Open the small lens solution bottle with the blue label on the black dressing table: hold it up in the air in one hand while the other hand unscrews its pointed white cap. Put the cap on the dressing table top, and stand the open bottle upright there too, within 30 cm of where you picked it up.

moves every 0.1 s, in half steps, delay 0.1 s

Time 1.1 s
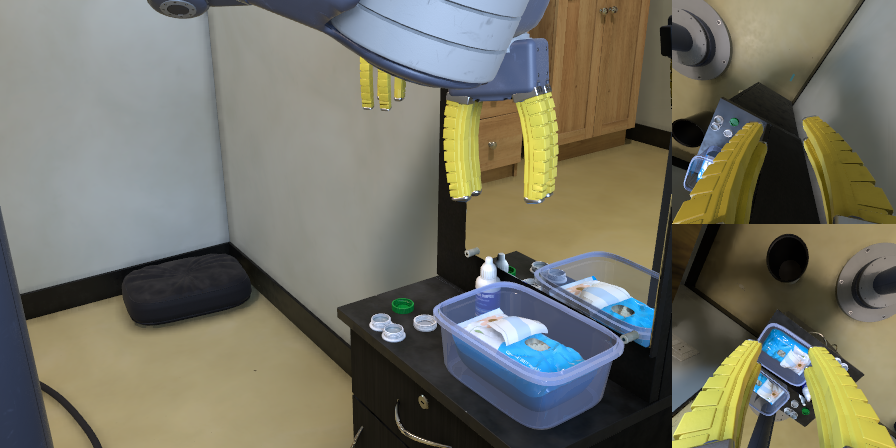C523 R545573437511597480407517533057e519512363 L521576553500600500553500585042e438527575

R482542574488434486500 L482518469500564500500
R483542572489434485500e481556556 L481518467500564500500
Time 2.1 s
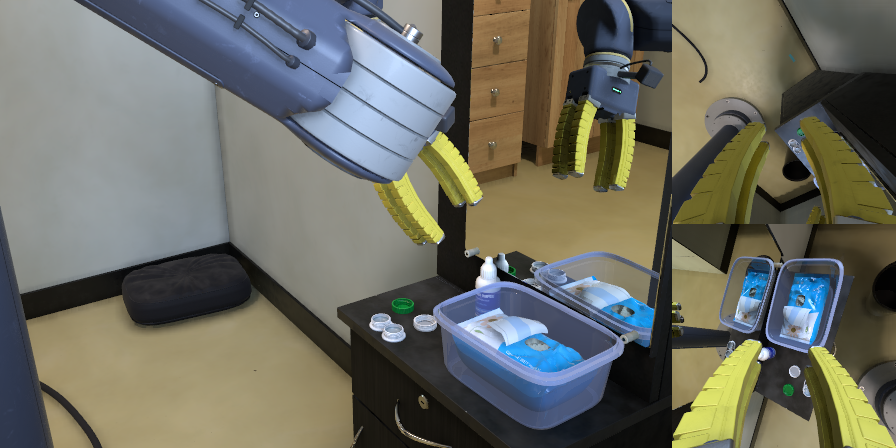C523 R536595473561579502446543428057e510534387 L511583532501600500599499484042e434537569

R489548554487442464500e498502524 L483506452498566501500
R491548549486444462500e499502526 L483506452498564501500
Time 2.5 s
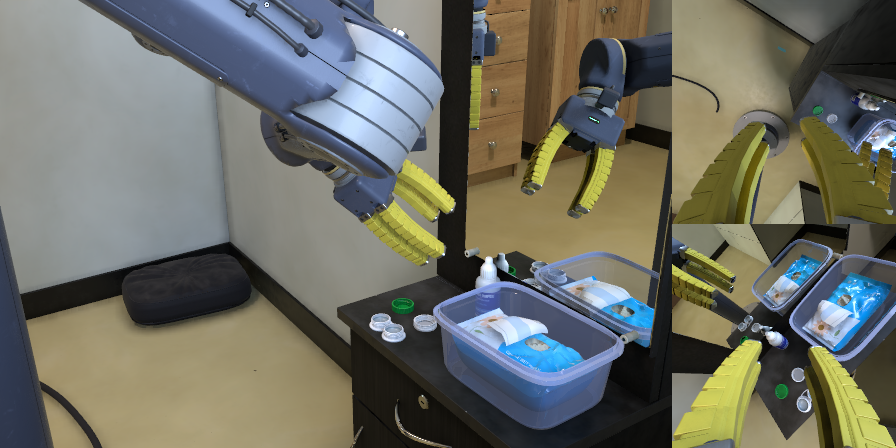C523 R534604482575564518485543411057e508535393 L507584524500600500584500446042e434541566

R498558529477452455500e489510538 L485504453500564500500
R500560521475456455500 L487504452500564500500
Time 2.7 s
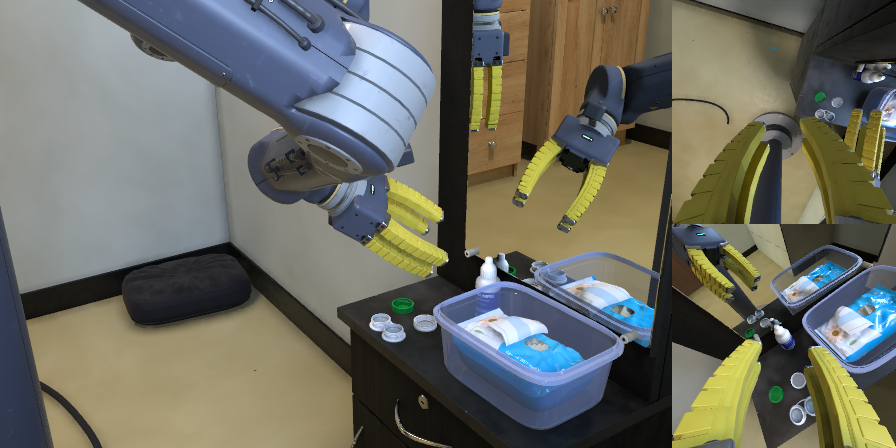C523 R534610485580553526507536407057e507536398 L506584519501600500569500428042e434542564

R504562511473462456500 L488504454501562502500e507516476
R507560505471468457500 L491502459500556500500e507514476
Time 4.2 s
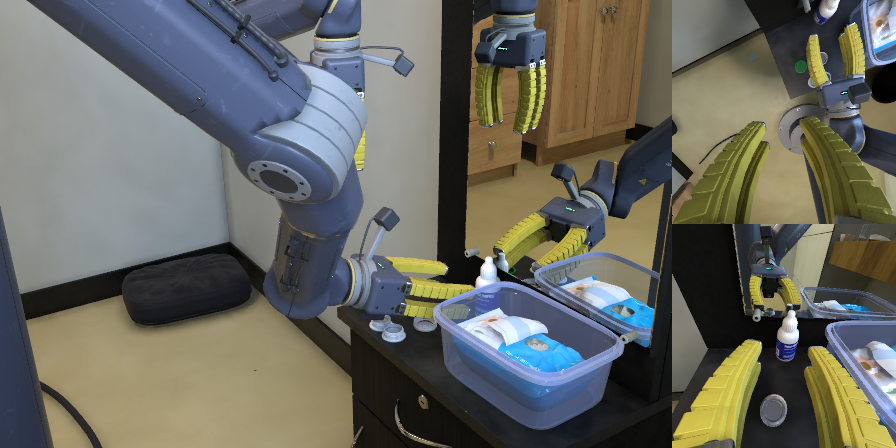C523 R545629490589529535537500407057e493547412 L504585508500600500525500403042e436546558

R550522516
R541516516
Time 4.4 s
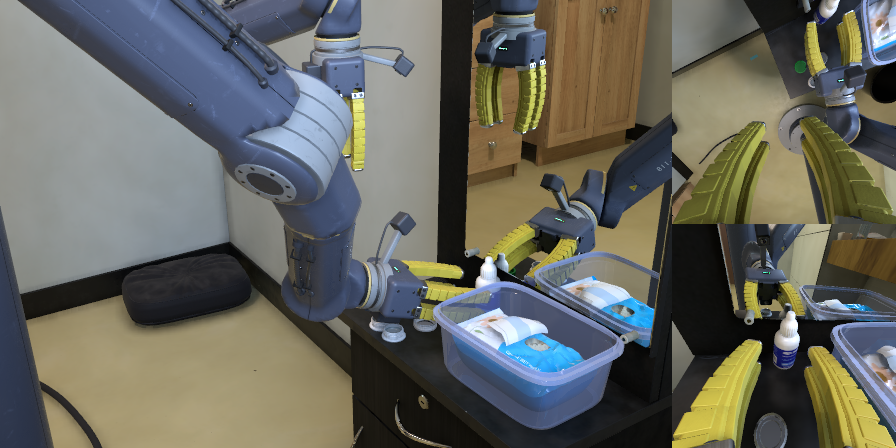C523 R551632491590528534535500406057e490549417 L504585508500600500525500403042e436546558

R534512511500500500460e477510524
R523510508500500500460e481510515
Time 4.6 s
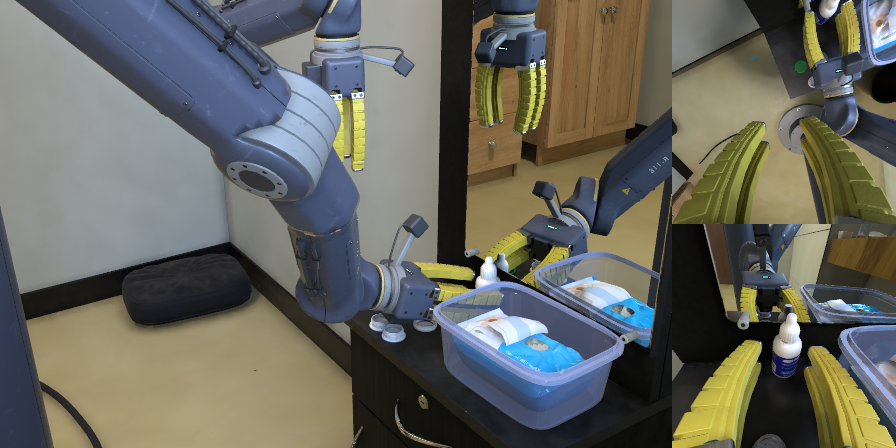C523 R555633493590528534535500406057e488549420 L504585508500600500525500403042e436546558

R514508504500500500460e485506511
R508502502
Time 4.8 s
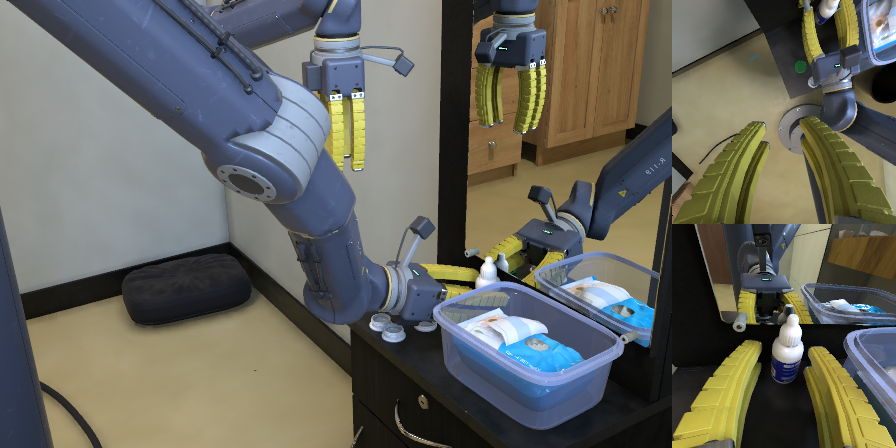C523 R556634494590528534536500407052e486550421 L504585508500600500525500403042e436546558

hold
R506500499498502501460
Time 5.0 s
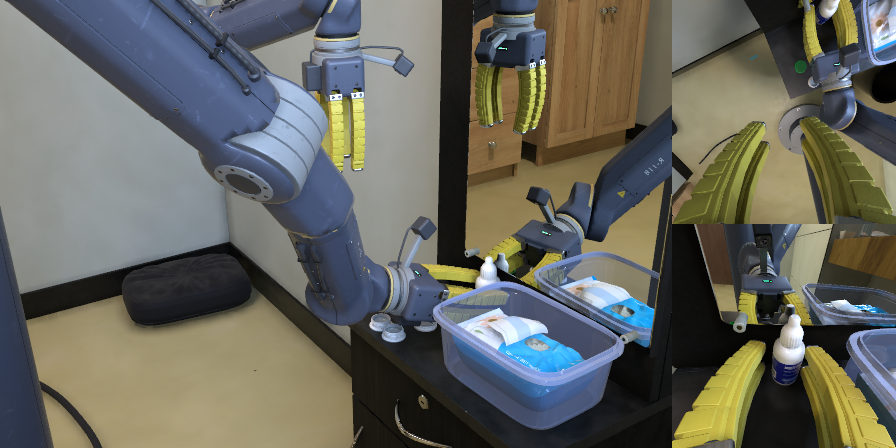C523 R556634493590528534536500407034e486550421 L504585508500600500525500403042e436546558

R503500501498500501465
R503500501501500502500
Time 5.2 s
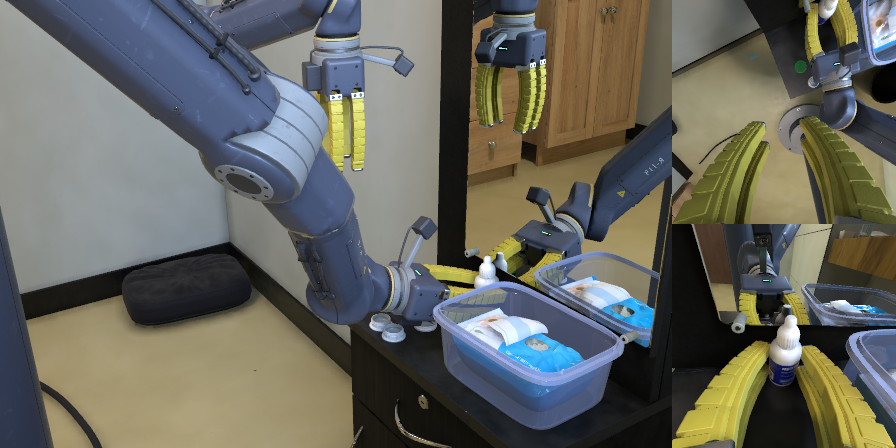C523 R556634493590528534536499407032e486550421 L504585508500600500525500403042e436546558

hold
hold
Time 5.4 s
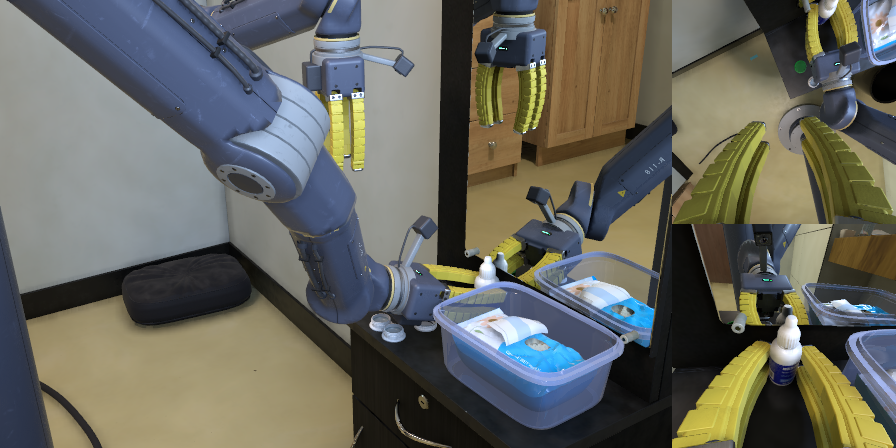C523 R556634493590529534535500407032e487550421 L504585508500600500525500403042e436546558

R496488497 L502500499500514500500
R487472493 L503500498500530500500
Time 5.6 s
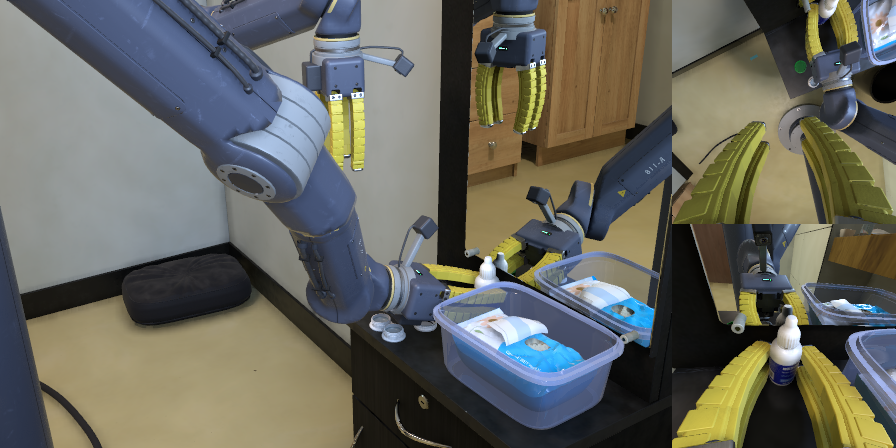C523 R556633493590529534535500406032e488550420 L504585508500600500521500402042e436546558

R474458490 L510500494500536500500
R460450486 L517500490500536500500
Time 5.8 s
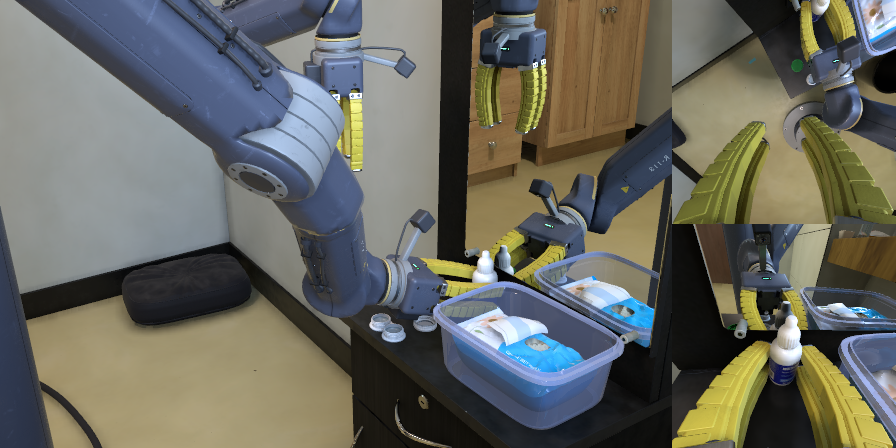C523 R552628492589529534535500406032e492548415 L505585507500600500505500400042e437546557

R449442478 L525498484500536500500e520506470
R440438471 L533498477500536500500
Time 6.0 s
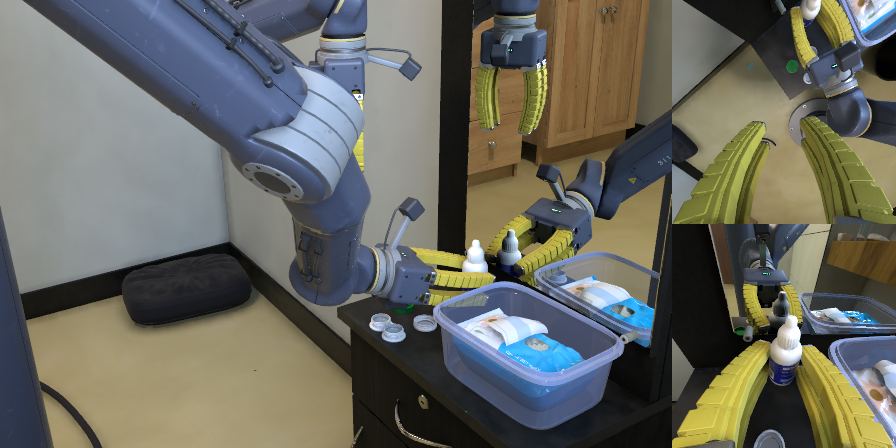C523 R548623490589529534535500406032e496546408 L507585506500600500495500400042e439547554

R433442466501498497500 L539500467500536500500
R433448462e514498435 L544500459502538499500
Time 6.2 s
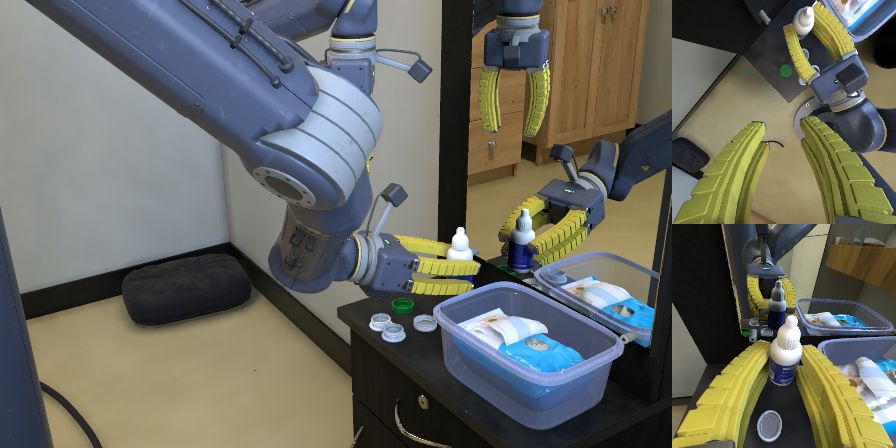C523 R542617487589529534536500407032e499545400 L511585503500600500483500402042e442547550

R434460456 L546498451502538499500
R443470456 L548500446500536500500
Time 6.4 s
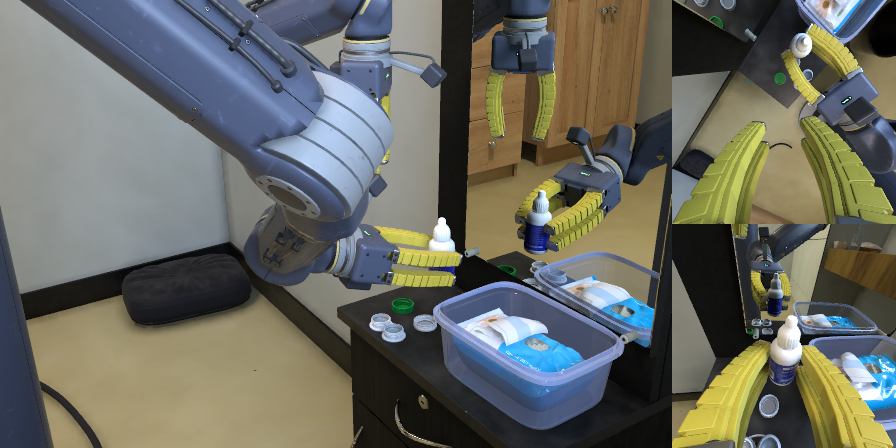C523 R535612482589529535536500407032e500545394 L516584498500600500469500405042e447547544

R454484459 L545502441499534498500e536504434
R465492467 L541502438499536498500e533506431
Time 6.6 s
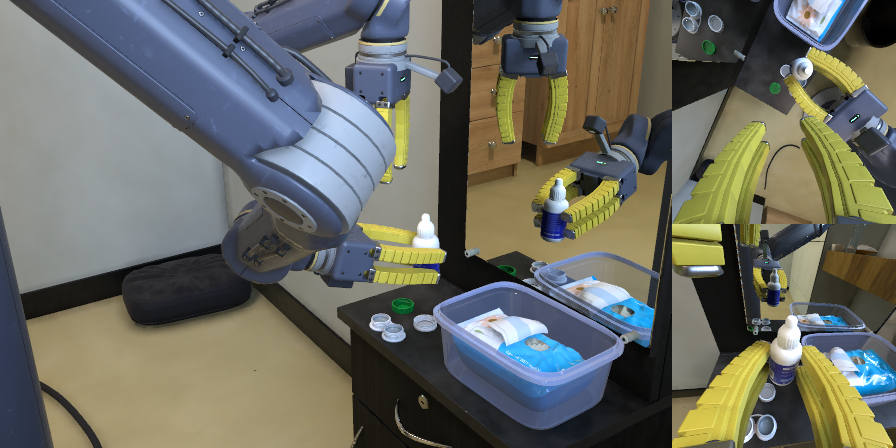C523 R530610478589529535536500407032e499546388 L520585492499600500457500410042e451547538

R480496481500498500500 L532502439499536498500e528504436
R493500492 L525502442501536497500
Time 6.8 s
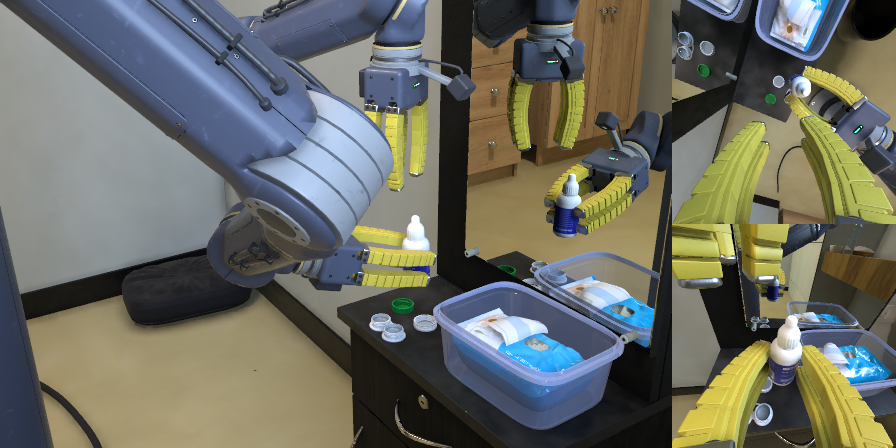C523 R528610476589529536537500407032e499547386 L525585485499600500443499418042e454547531

L515504446501536497500
L509504454500536500500
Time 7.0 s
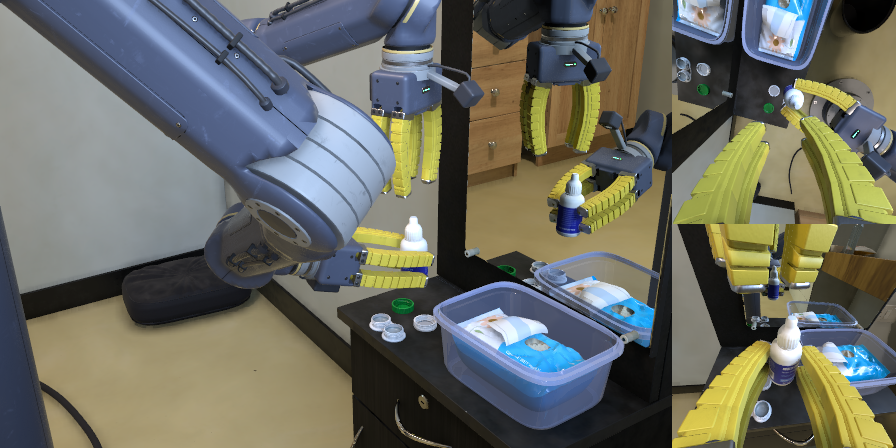C523 R528610475589529536537500407032e499547386 L526585480500600500435500424042e456547526

R498500501 L501504465500536500500
L495504475500534500500
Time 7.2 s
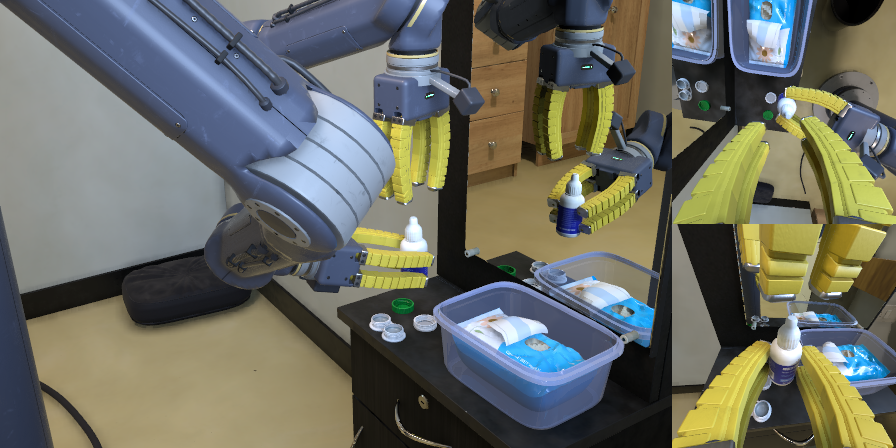C523 R528610475589529536537500407032e499547386 L526586476500600500426500433042e457547524

L494502485499522498500
hold
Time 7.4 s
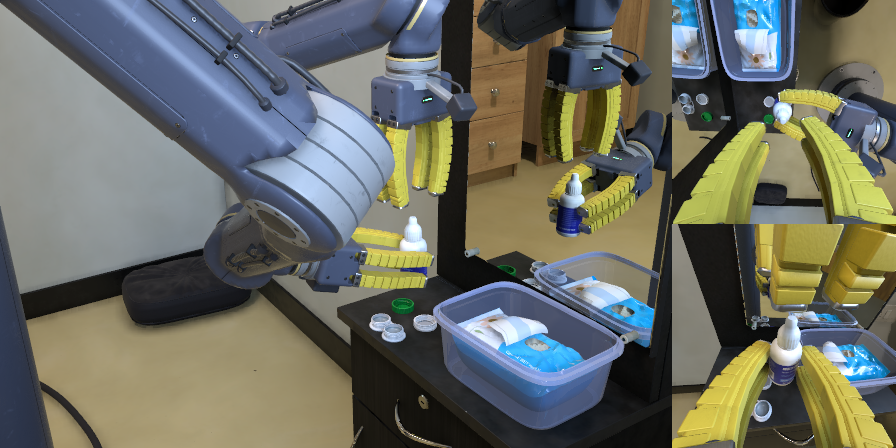C523 R527610476589529536537500407032e499547386 L526586475500600500420500440042e457547523

hold
hold
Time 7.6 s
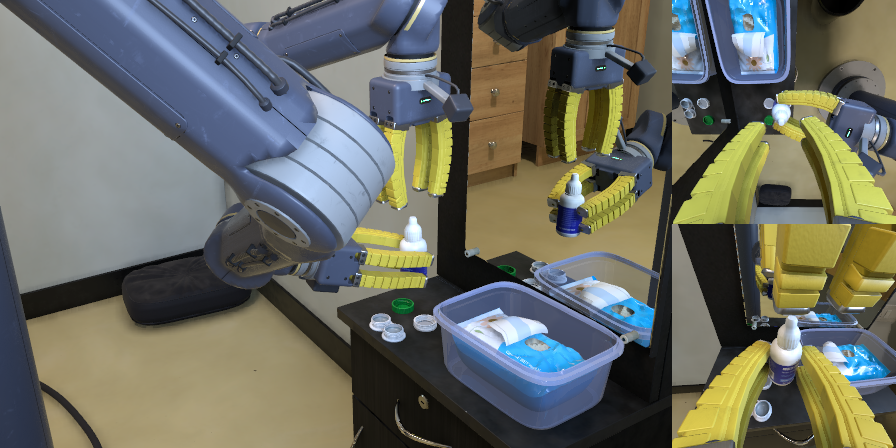C523 R527610476589529536537500407032e499547386 L526586475500600500420500440042e457548523

L501518502
L504536503e486518483
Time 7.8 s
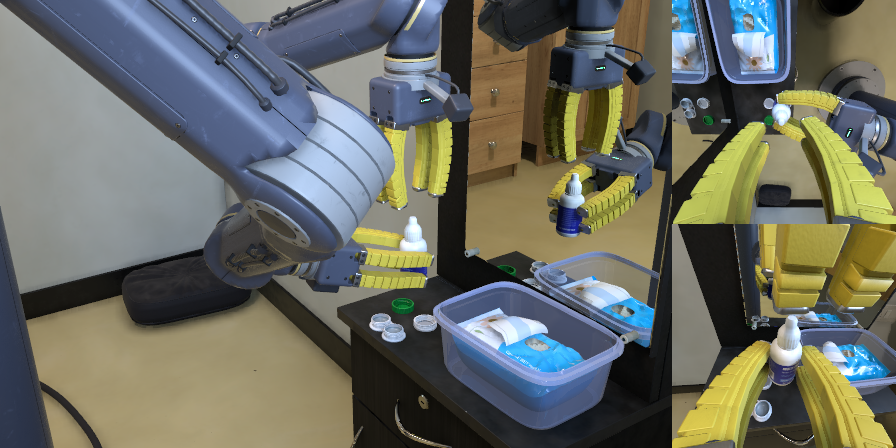C523 R527610476589529536537500407032e499547386 L526588475500600500420500440042e457548523

L504546503e484522479
L504542503
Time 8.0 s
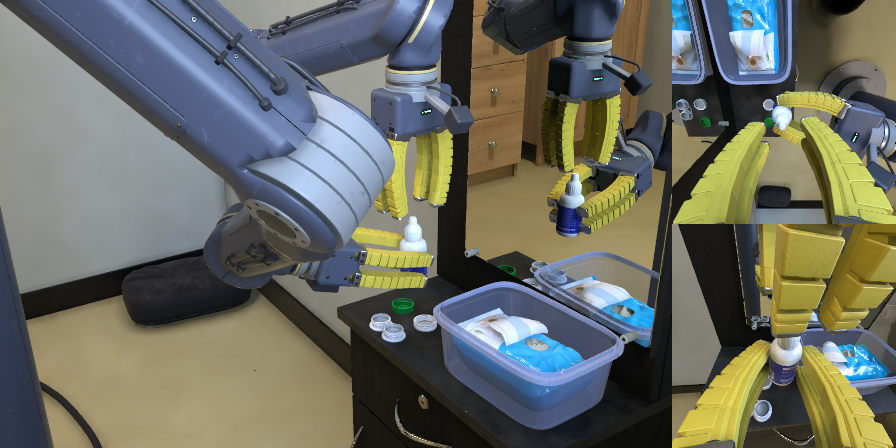C523 R527610476589529536537500407032e499547386 L526592475500600500420500440042e455550520

L502538503
L501530502502500499460
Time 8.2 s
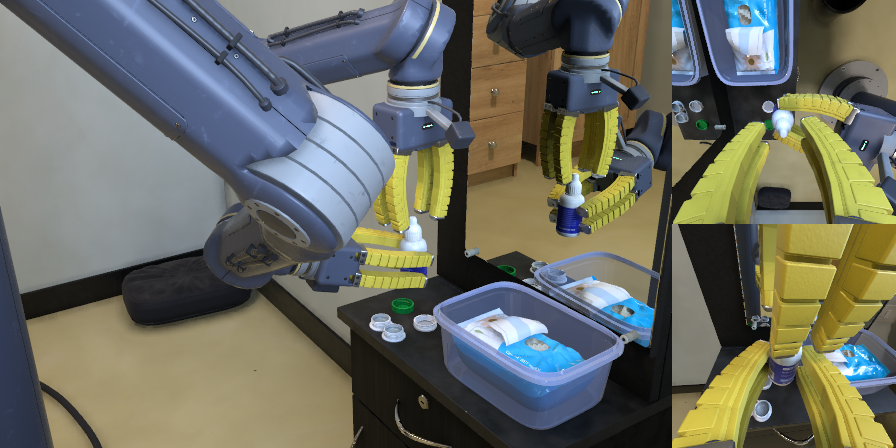C523 R527610476589529536537500407032e499547386 L526596475500600500420500440042e454551519

L500520500500500500460
L499514498500500500460
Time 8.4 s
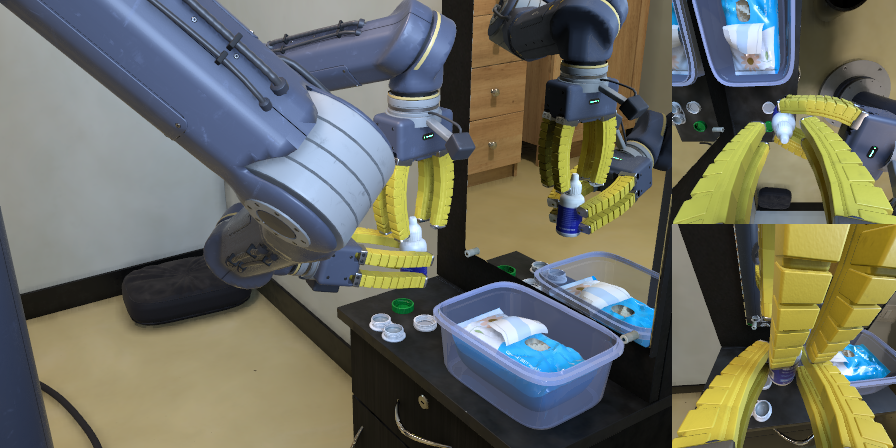C523 R527610476589529536537500407032e499547386 L526598475500600500420500440042e453552519

hold
L500502500500500500467
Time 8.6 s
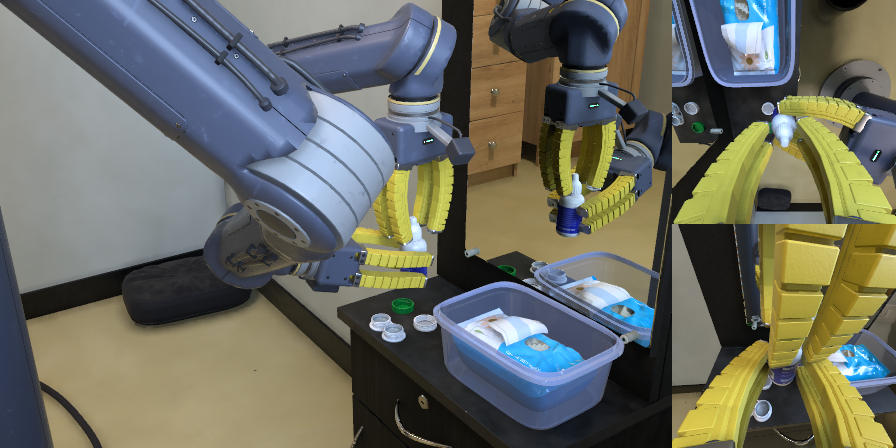C523 R527610476589529536537500407032e499547386 L526599475500600500420500440020e453552519

hold
hold
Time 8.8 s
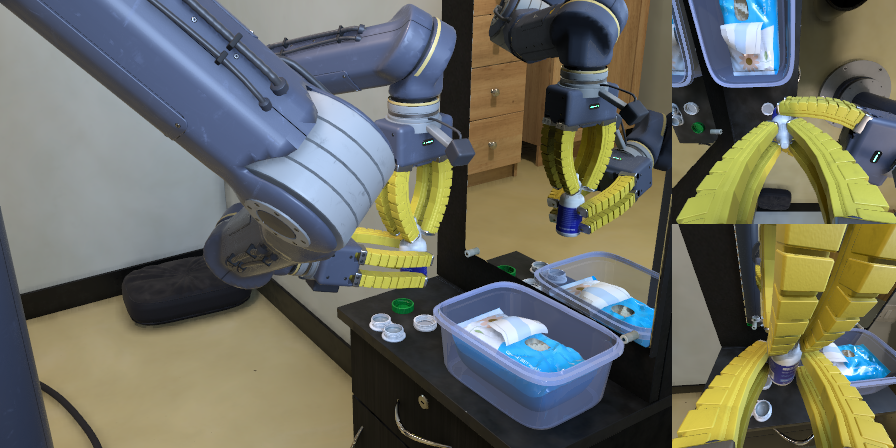C523 R527610476589529536537500407032e499547386 L526599475500600500420500440006e453552519

hold
hold
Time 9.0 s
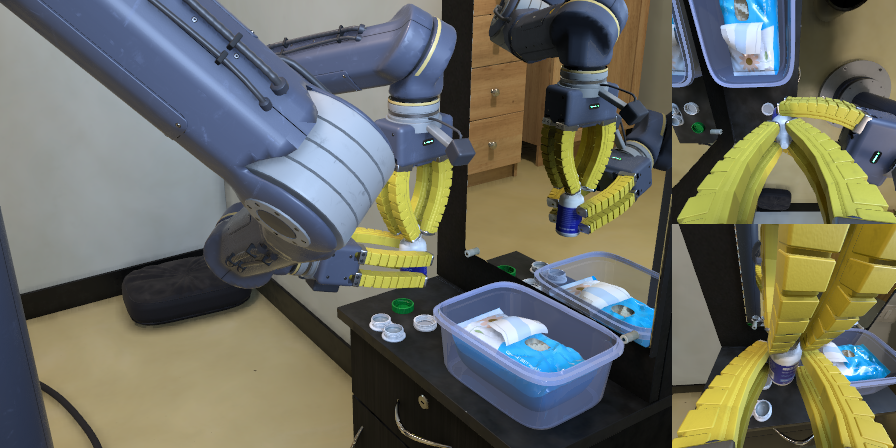C523 R527610476589529536537500407032e499547386 L526599475500600500420500440005e453552519

L500500500500476500500
L500500500500450500500
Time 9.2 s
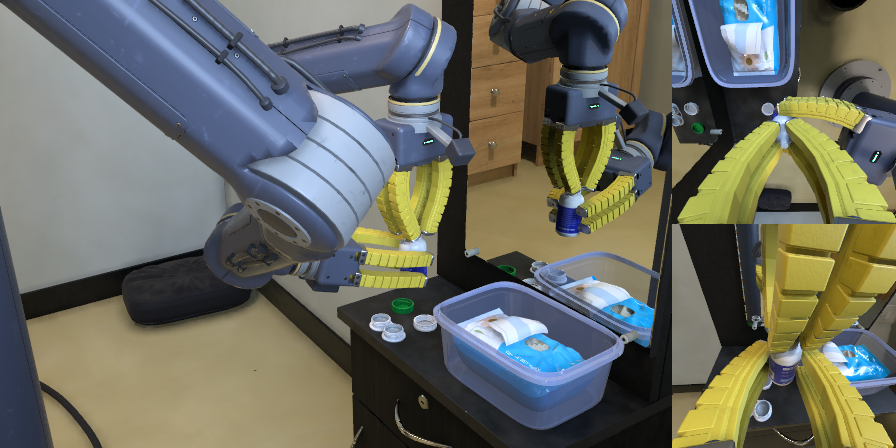C523 R527610476589529536538500407032e499547386 L526599475500600500423500436004e453552519

L500500500500422500500e490514483
L499500503500404500500e486516476
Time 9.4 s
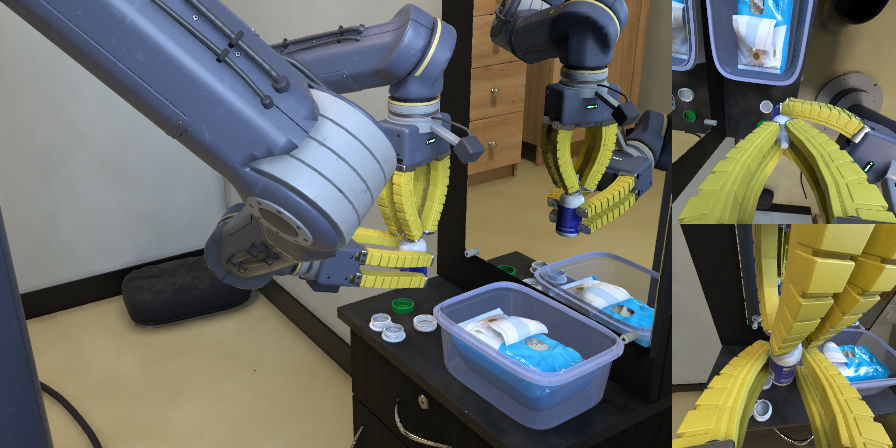C523 R527610476589529536538500408032e499546386 L526599475500600500442500419004e452553517

L499500503502396499500e487516473
L499500503502394499500e489514472
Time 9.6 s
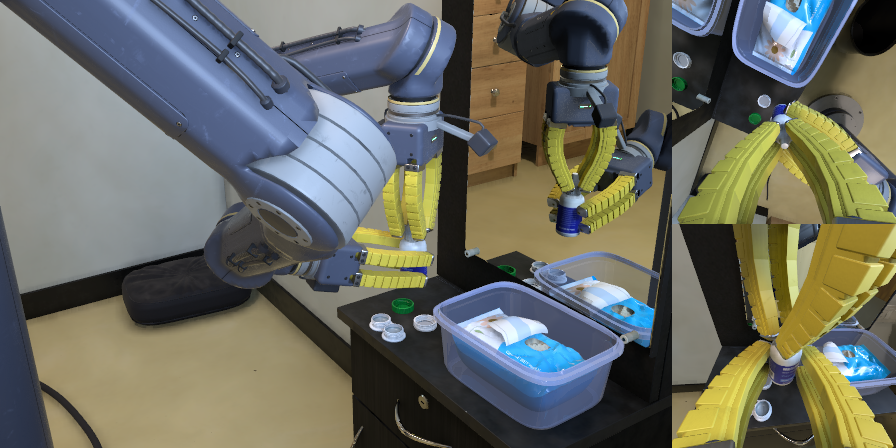C523 R527610476589529536537500407032e499547386 L526599475500600500484500401004e451555514

L500500500500396500500e490514469
L500500500500396500500e489514467
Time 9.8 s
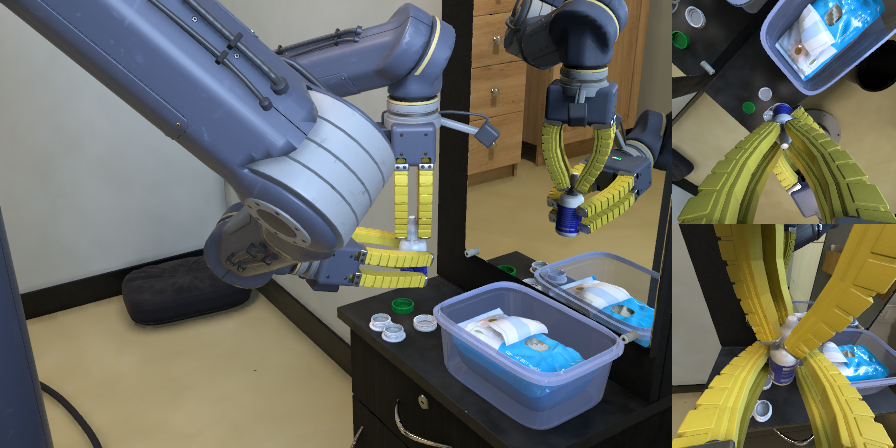C523 R527610476589529536537500407032e499547386 L526599475500600499512499401004e450557511

L500500500501394502500e488514463
L500500500501394502500e488514458
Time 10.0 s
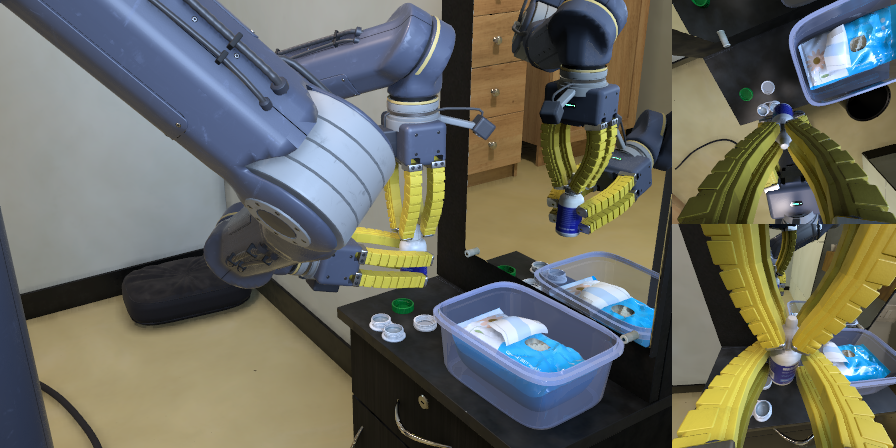C523 R527610476589529536537500407032e499547386 L526599475500600499548499412004e449558508

L501500502501394502500e487514452
L501500502503394501500
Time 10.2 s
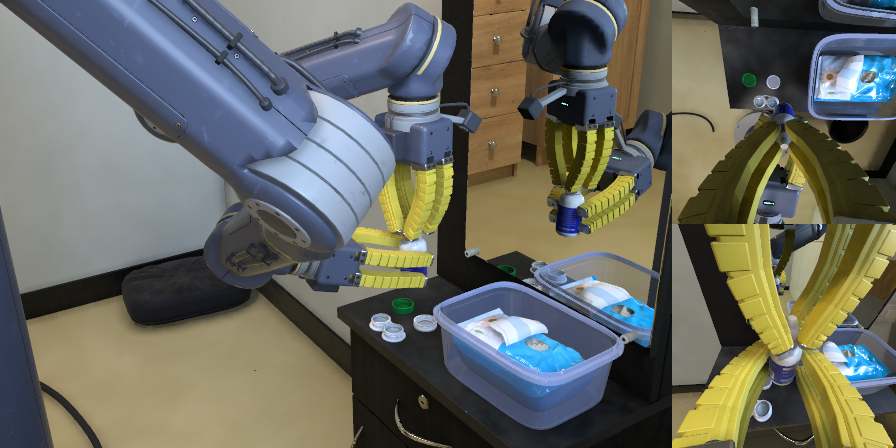C523 R527610476589529536537500407032e499547386 L526599475500600499577499436004e447559503

L498500501503394501500
L498500501503396501500
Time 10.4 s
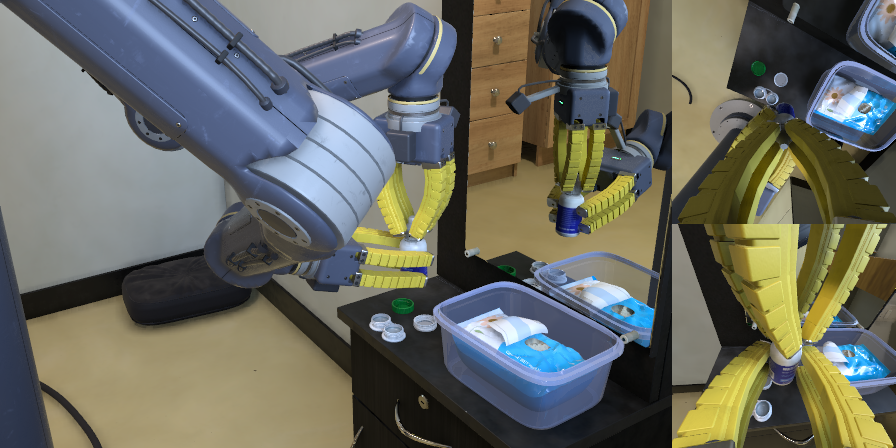C523 R527610476589529536537500407032e499547386 L526599475500600500598500478004e446561498

L498500501501398502500e493504463
L500500500501398502500e499500489
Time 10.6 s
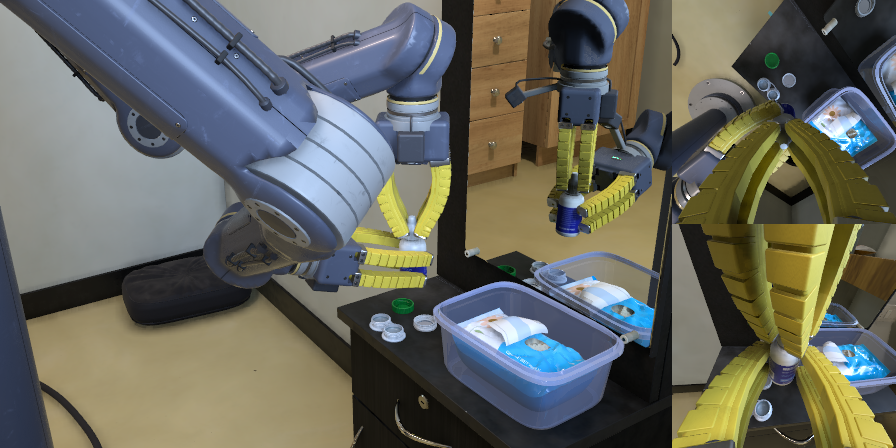C523 R527610476589529536537500407032e499547386 L526599475500600500600500505004e445561493

L501500502500398500500e500500500
L500500500500396500500e499500494
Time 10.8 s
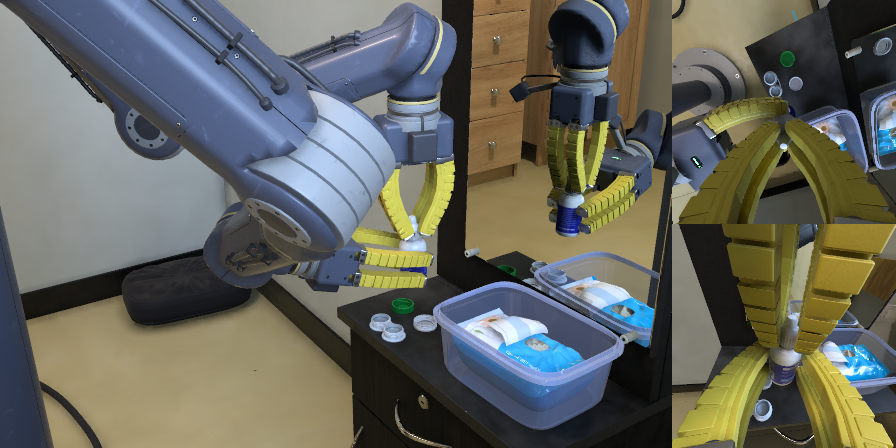C523 R527610476589529536537500407032e499547386 L526599475500600500591500541004e445561493

L500500500501396502500e502500495
L500500500501400502518e503498501
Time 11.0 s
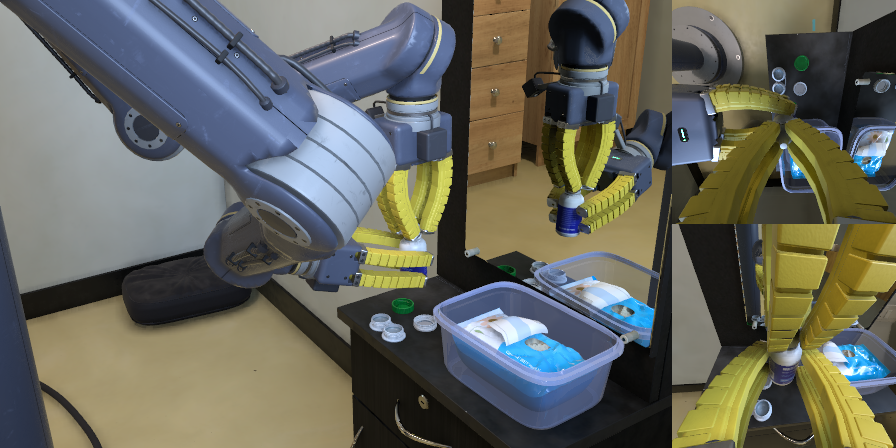C523 R527610476589529536537500407032e499547386 L526599475500600500570500571004e445561492

L500500500498418501500e502500499
L500500500498440501500e501500506
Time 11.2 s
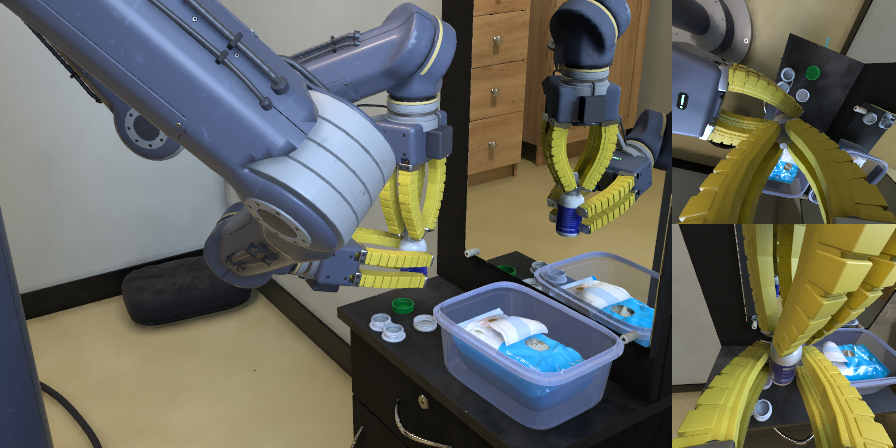C523 R527610475589529536537500407032e499547386 L526599475500600500540500592017e445561493

L499500498498466501500e503498510
hold
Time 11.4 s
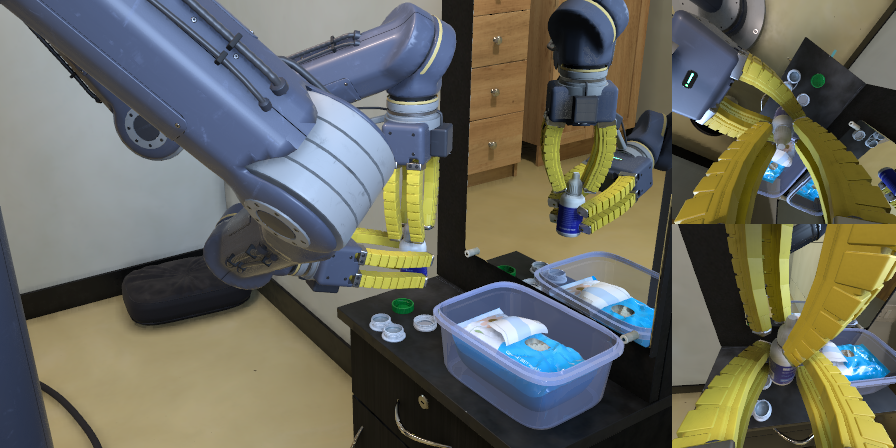C523 R527610475589529536537500407032e499547386 L526599475500600500532500595025e445561494

hold
L500500500500504500500
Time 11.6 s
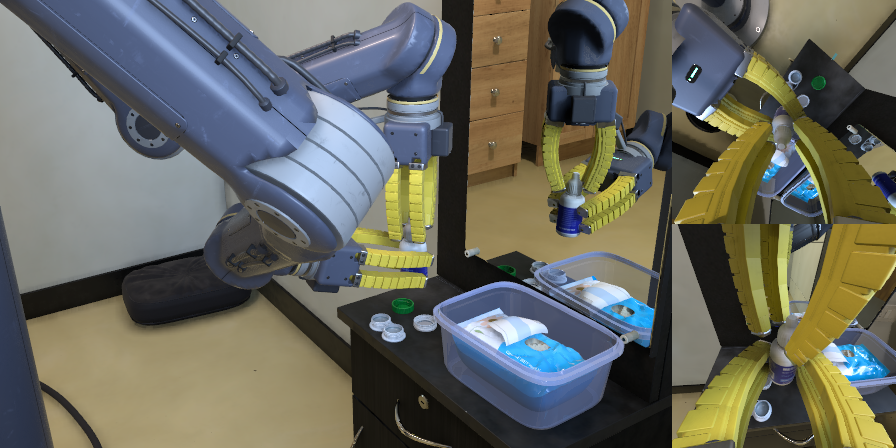C523 R527610475589529536537500407032e499547386 L526599475500600500531500595025e445561494

L500500500500534500500
L500500500500574500500
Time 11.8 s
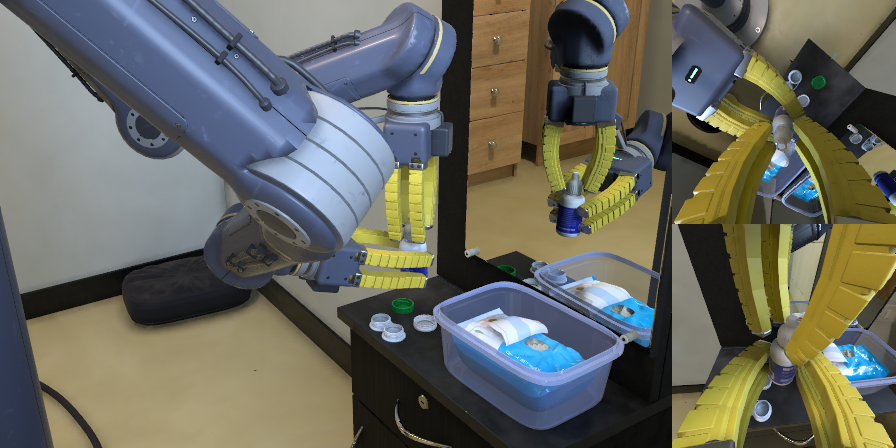C523 R527610476589529536537500407032e499547386 L526599475500600500546500589025e445561495

L500500500500598500500
L500500500500602500500
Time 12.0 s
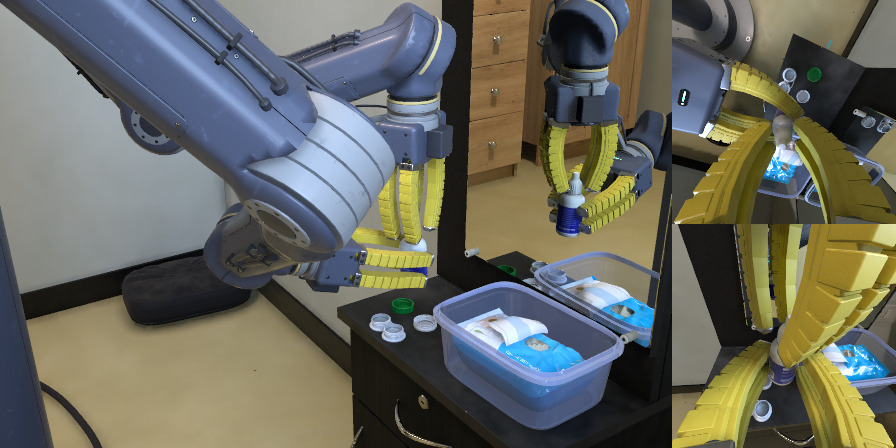C523 R527610476589529536537500407032e499547386 L526599475500600500568500574025e447560500

L500500500500604500500
L501498502498604501500
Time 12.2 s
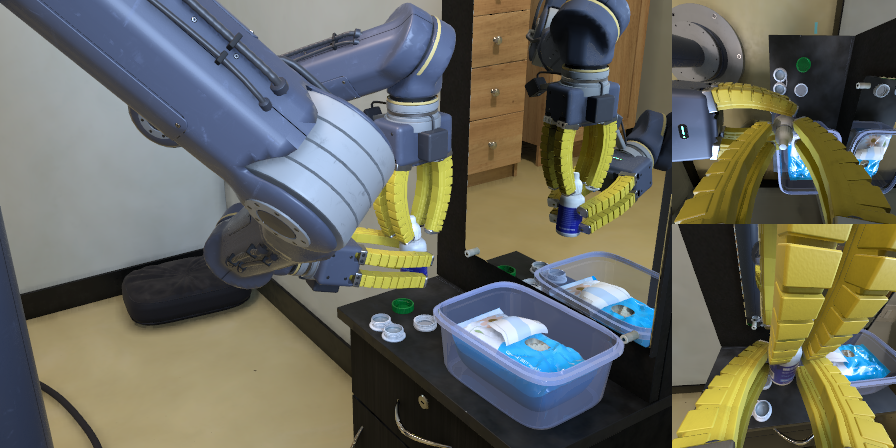C523 R527610476589529536537500407032e499547386 L526599475500600501593499536025e448559505

L500500500498602501500
L500500500498604501500
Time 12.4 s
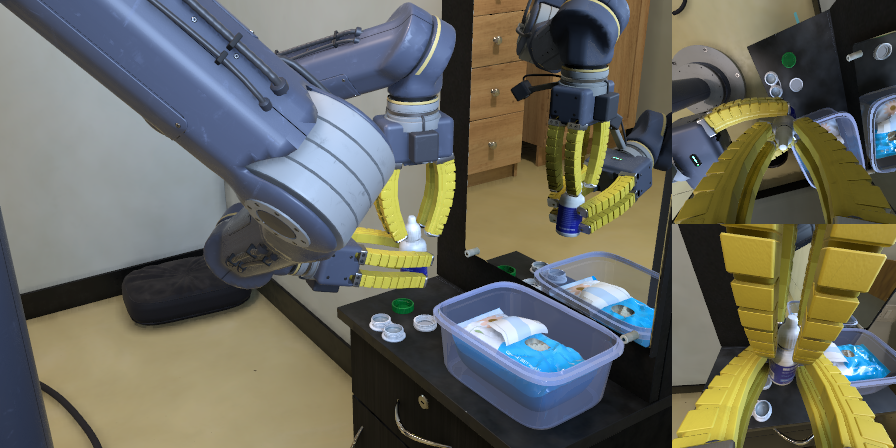C523 R527610476589529536537500407032e499547386 L526598475500600501600500509025e450557510

L500500500498604501500
L501498502500604500500
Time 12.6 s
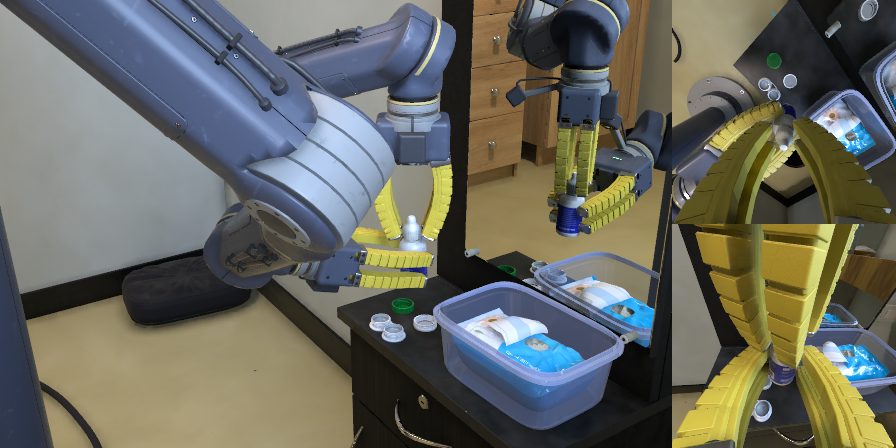C523 R527610476589529536537500407032e499547386 L526598475500600500596500472025e451555514

L500500500500602500500e508488523
L500500500498604501500e506490519
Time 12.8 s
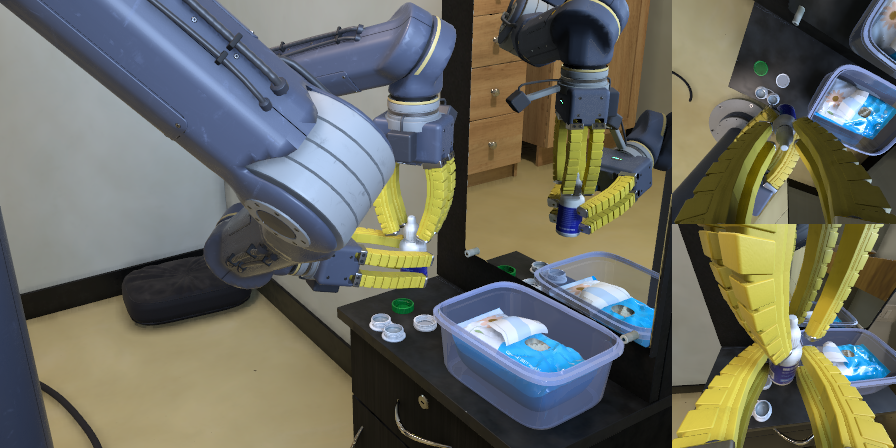C523 R527610476589529536537500407032e499547386 L526598475500600501580500439025e452554516

L500500500498604501500
L501500502498604501500
